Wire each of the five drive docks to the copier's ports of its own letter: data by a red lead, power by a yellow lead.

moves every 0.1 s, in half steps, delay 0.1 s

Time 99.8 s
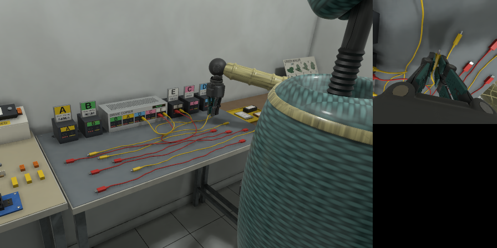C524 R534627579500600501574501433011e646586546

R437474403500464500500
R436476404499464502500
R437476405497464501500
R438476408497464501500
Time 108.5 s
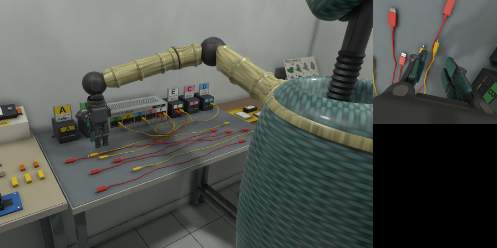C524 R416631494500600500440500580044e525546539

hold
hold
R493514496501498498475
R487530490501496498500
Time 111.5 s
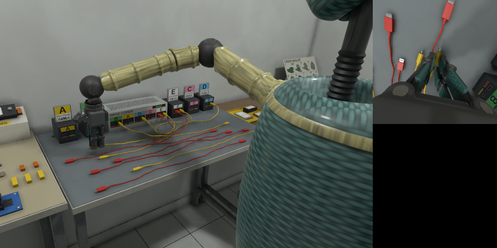C524 R414633494499600499448500586011e523547538

R501484514503536499500e506490501
R500486516503536499500
R499488518500536500500
R499490518500538500500
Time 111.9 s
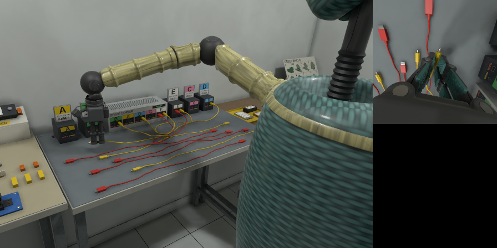C524 R414630497500600500473500596011e524544538

R501490519500538500500e508494502
R501490519500536500500e507500504
R500492521500536500500
R500494521502538501500
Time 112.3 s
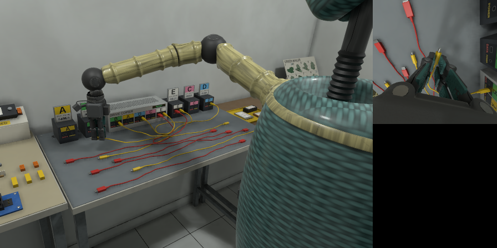C524 R414628502500600500501500600011e526543538

R500494521502538501500
R500494521500536500500
R500494521500536500500e505500503
R501496522500536500500
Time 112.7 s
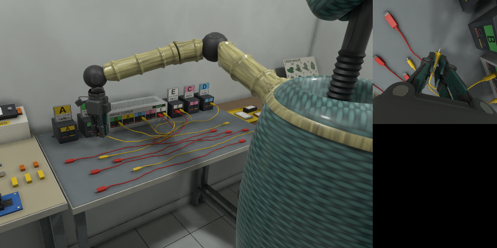C524 R414627506499600500529500596011e527542539

R502496520500536500500
R501494519500538500500
R498494520500538500500e500498500
R497496521500536500500e502500501
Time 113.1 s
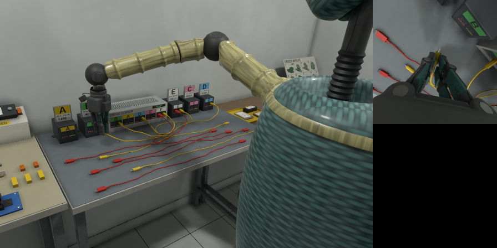C524 R414626511500600500555500584011e528540539

R499498522502536501500e502498501
R498496520502536501500e504494500
R497496521500534500500e498498499
R493502528501522498500
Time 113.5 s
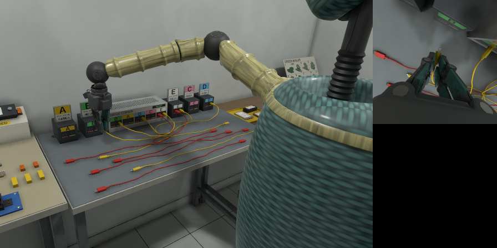C524 R413625516499600500575500566011e528540539

R486508536500510500500
R481518536
R480528530
R484530519
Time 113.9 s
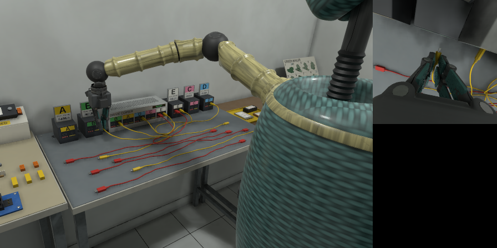C524 R410628523500600500580500560011e526543538

R491526507
R497512501
Re499506502
hold
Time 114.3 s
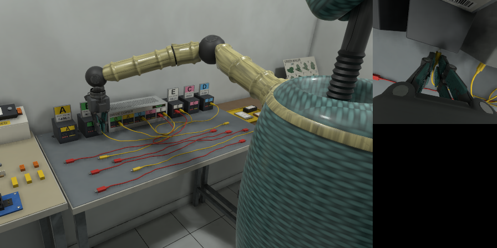C524 R408633525500600500580500560011e524544538

hold
hold
R498500499
R496498502
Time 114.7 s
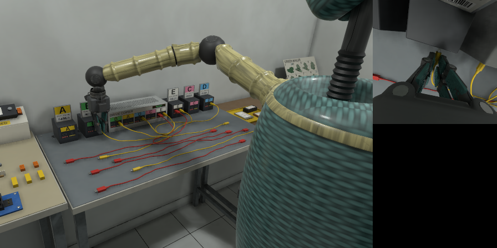C524 R408633525500600500580500560011e524545538

R494498506
R493500508
R494500506
R493500508
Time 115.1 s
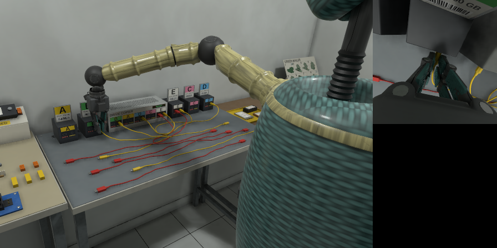C524 R407633527500600500580500560011e523545538

R492498509
R491500511
R490500513
R489500515
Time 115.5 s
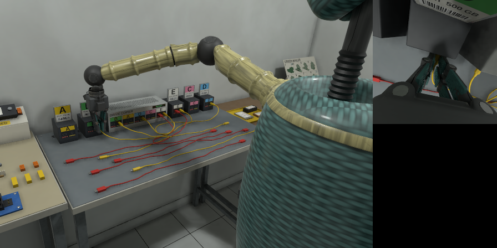C524 R407633527501600499580500560011e522546537

R487500518
R487500518503500502500
R500502500500500500500
R499500502502500501500
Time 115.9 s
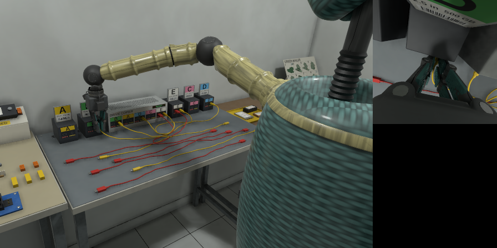C524 R406633528501600499580500560011e522546537

hold
R499500502
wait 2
R500500500500500500500
hold
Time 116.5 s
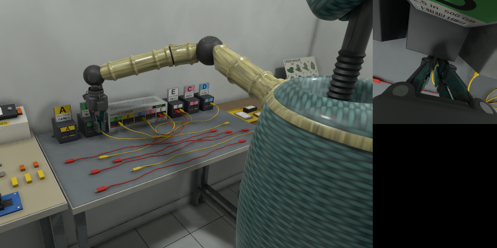C524 R406633528501600499580500560011e522545537

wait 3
R500500500500500500510
R500500500500500500506
hold
hold
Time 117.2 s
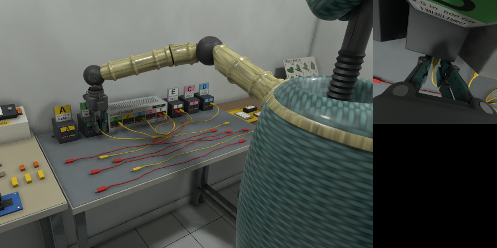C524 R406633528501600499580500560017e522545537

R499490497502500501500
R501472498503500502500
R502460489
R497460473
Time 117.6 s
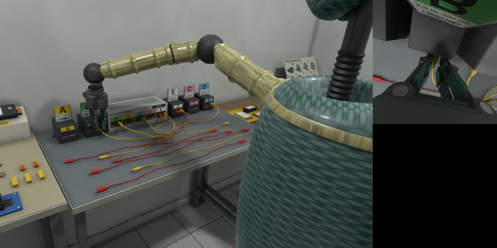C524 R406628527500600501580500560017e523542536

R493470461500494500527e495488493
R491484455500482500500e491494492
R490494454500472500500e488502493
R490498454500464500500
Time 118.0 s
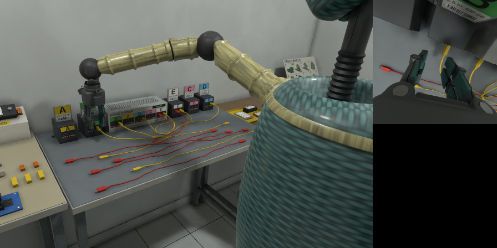C524 R404624518500600501572500569044e521540535

R491504455500462500500
R491504455498462499500
R491504455498462499500
R490506454499462502500e488506493
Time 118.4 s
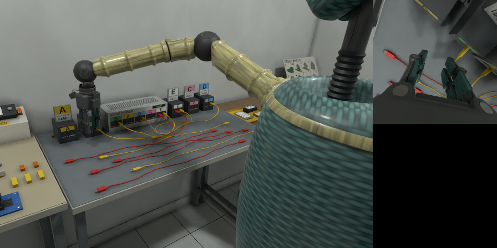C524 R403625509500600500549500587044e518540532

R491508455499462502500e485512494
R492508458500462500500e482512492
R490506457500460500500e483508490
R490506454500460500500e481508489
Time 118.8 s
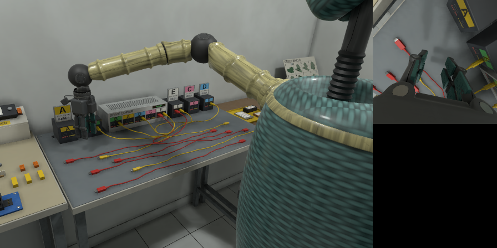C524 R400626500499600500522500598044e514542531

R491508455500462500500
R490508457500462500500
R490508457499462502500
R491508455499462502500
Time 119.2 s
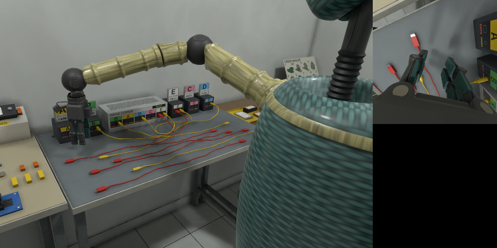C524 R398628490499600500493500600044e510544528

R492508458500462500500e481512489
R490508457500462500500e481516489
R492508458500466500500
R493506461500472500500
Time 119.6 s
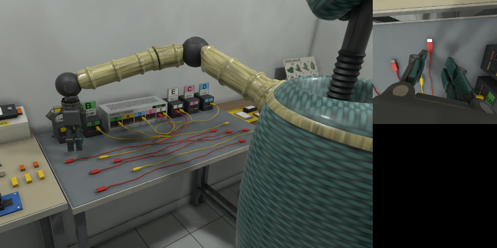C524 R396630481499600500465500594044e506546525

R495504474500482500500
R498502487
hold
hold
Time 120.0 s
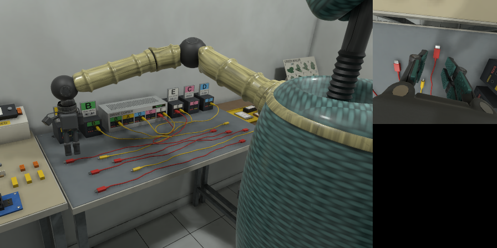C524 R396631478499600500458500591044e504546524

hold
R499516502500486500482
R499534506498474499500
R499546506498482499500e495532504
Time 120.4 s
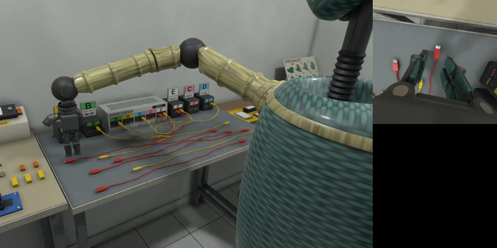C524 R396634478499600499449500586025e504548524

R500546504500494500500e495530504
R502538501e495522501
R501524498
R501512498
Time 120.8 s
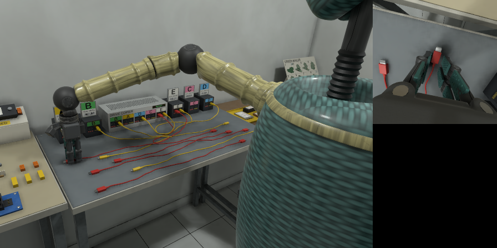C524 R396642479499600499447500585026e503553524

hold
hold
R500504500500498500474
hold
R500502500500500500500
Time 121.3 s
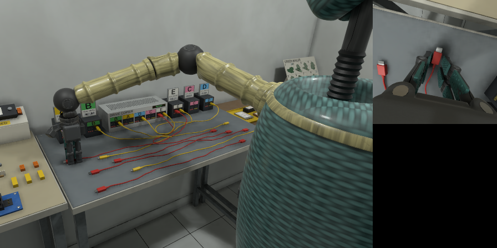C524 R396642479499600500446500584023e503553524

hold
hold
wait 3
R500484500
R500464500500502500500
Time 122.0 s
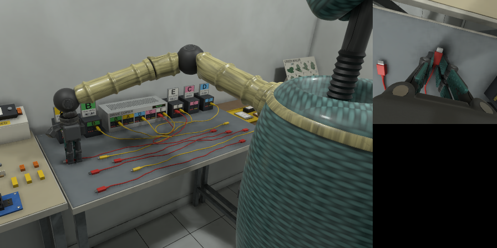C524 R396642479499600499447500585016e503552524

R508446507500508500500e517474507
R521442519500516500500e528476519
R537454540500526500500
R552472558500532500500
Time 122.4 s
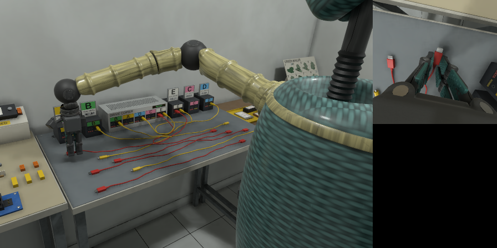C524 R399631482499600500454500589016e509546528

R558484567498536499500e566488546
R562490569499538497500e569494545
R562496569501538498500e565494540
R561496566501538498500e568490538
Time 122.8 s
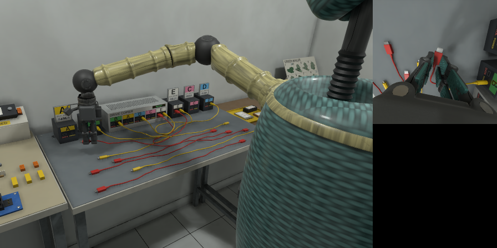C524 R411629496499600499480500598016e524544538

R561494566500536500500e569492536
R563494567500536500500e570496534
R563496567501538498500e570498532
R561496566501538498500e569500529
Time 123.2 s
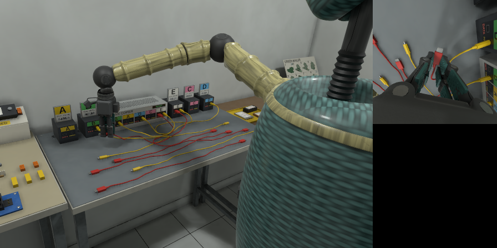C524 R425628511498600500508500600016e540543545

R558496567501536498500e570502527
R561494566500536500500e571504525
R560494568500538500500e572504524
R563496567500538500500e571506521
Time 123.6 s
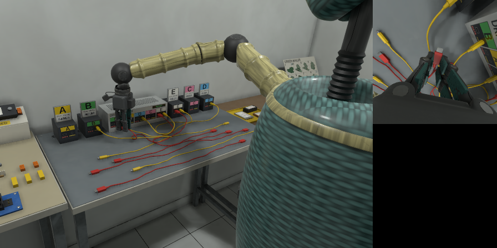C524 R438627526498600500536500593016e556544551

R561496566501536498500e569504517
R561494566501536498500e565508515
R561494566501538498500e568512514
R558494567500538500500e565514512
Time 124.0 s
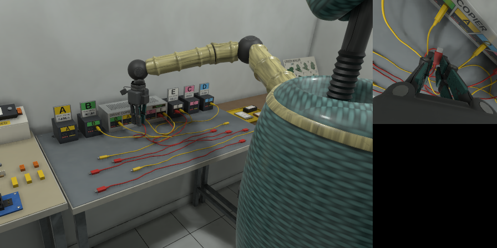C524 R452626541499600500560500580016e571545555

R556498567500536500500e561514510
R549500566501532498500e552512507
R531502558501522498500e530510504
R511508548e511506502
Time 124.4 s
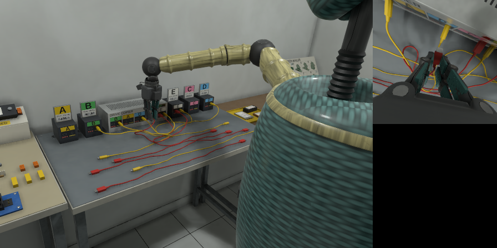C524 R463626556499600500579501562016e582548557

R493520540e490506501
R482530531e477508500
R484530519
R493524508
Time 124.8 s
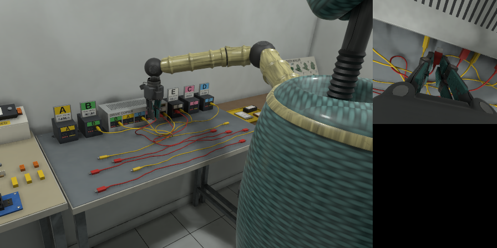C524 R461631564500600500580500560016e579550557

R497512501502502501500
hold
R499498497
hold
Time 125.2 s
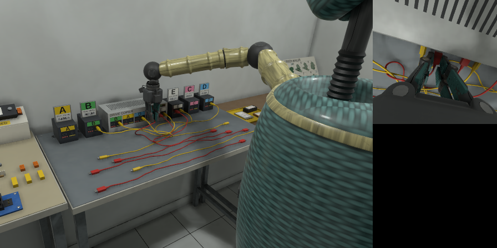C524 R461633564499600501580500560016e578550557

hold
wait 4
R498496499
R496496502
R495498504
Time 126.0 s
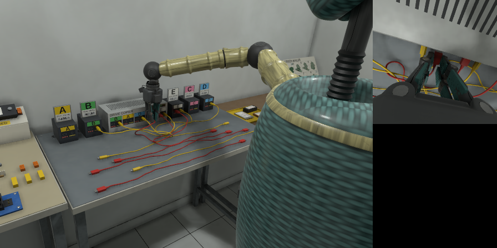C524 R460633565499600501580500560016e578550557

R496500507
R496500507
R493496508
R493498508
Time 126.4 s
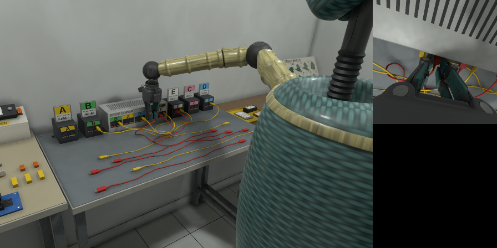C524 R460633566500600500580500560016e577550557

R492498509
R491498511
R489498515
R486498515
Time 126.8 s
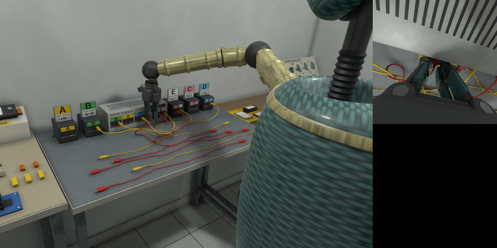C524 R459633567500600499580500560016e575550556

R486498515
R500500500500500500500
R500500500502500501500
hold
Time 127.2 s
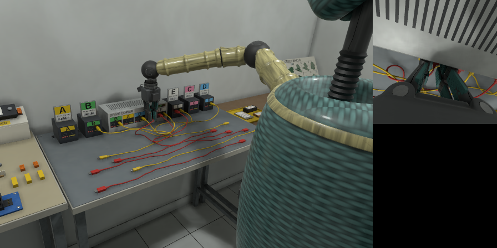C524 R458633567501600499580500560016e575549556

hold
hold
hold
R497498501501500503510
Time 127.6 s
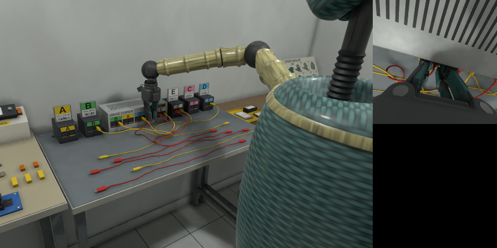C524 R458633567500600500580500560016e575549556

R497498501501500503506
R498498499502500501500
R500484496
R503466495
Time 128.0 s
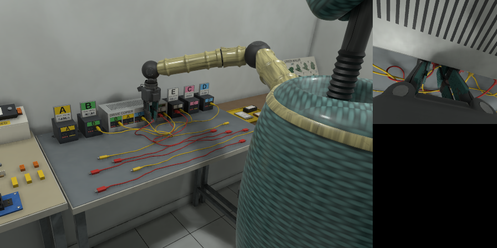C524 R458632567499600501580500560022e576549556

R515458495
R530462492500500500522
R543476493500508500500
R552488494500516500500e553514505
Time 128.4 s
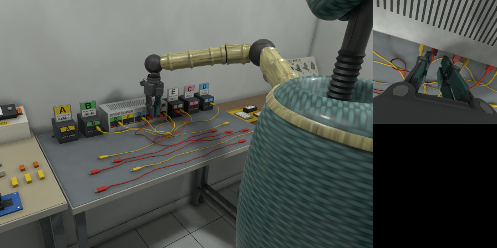C524 R464625566499600501581500558043e583547556

R554496495500526500500
R551498495500534500500
R550498494498536499500
R549500492498536499500
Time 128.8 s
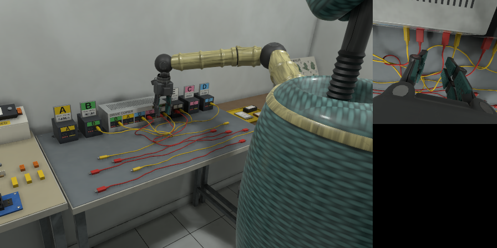C524 R476624565499600501592501538044e595551557

R550502494500538500500
R550502494501538498500
R551504493501536498500
R550504494500536500500
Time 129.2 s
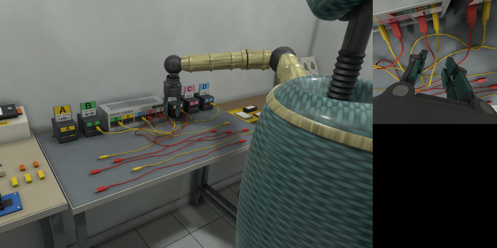C524 R487625564499600502599501511044e607555557

R550504494500536500500
R550504494498536499500
R548506493498536499500
R548506493501538498500
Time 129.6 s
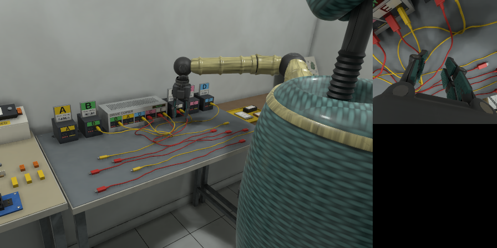C524 R497626563499600501599501483044e618561556

R550506494501538498500
R550504494500536500500
R551504493500536500500
R550506494500536500500
